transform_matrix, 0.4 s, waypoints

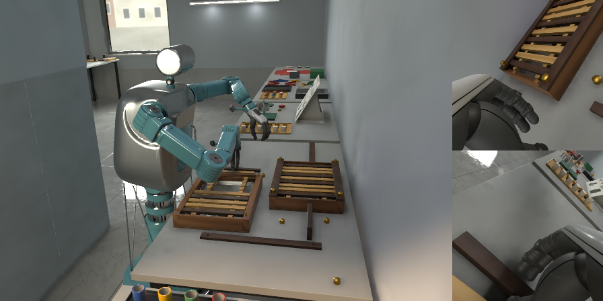R 350 90 20, 0 0 -100, 3 100 0, 31, tips 15 24 124, 24 70 126, 7 70 125. L 458 180 137, 0 0 -100, -94 34 0, 25, tips 15 -26 124, 23 -67 125, 6 -67 125. Base. Camera 699 -1574 686, -21 92 -33, 98 21 -4
right matrix: -1.000 0.029 0.003 0.350 0.029 1.000 0.002 0.090 -0.002 0.002 -1.000 0.020; gripper: 0.031; thumb: 0.015 0.024 0.124; index: 0.024 0.070 0.126; middle: 0.007 0.070 0.125
left matrix: -0.341 -0.940 -0.002 0.458 -0.940 0.341 0.000 0.180 0.000 0.002 -1.000 0.137; gripper: 0.025; thumb: 0.015 -0.026 0.124; index: 0.023 -0.067 0.125; middle: 0.006 -0.067 0.125
base: 0.000 0.000 0.000

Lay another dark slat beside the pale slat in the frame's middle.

right matrix: -0.999 0.032 0.004 0.350 0.032 0.999 0.002 0.090 -0.003 0.002 -1.000 0.016; gripper: 0.030; thumb: 0.015 0.025 0.124; index: 0.024 0.068 0.126; middle: 0.007 0.069 0.125
left matrix: -0.352 -0.936 -0.004 0.458 -0.936 0.352 0.001 0.179 0.001 0.004 -1.000 0.136; gripper: 0.026; middle: 0.006 -0.066 0.125
base: 0.000 -0.001 0.000
